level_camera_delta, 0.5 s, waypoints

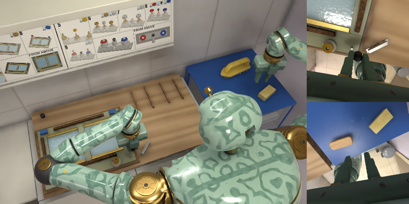R 452 878 764, 0 100 0, 99 0 11, 28. L -71 1000 514, 0 100 1, 93 -1 36, 19. Base. Camera 1938, 1 81 59, 100 -1 0

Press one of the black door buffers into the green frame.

R500500500500500500500 L487530489499500500481 B500500500
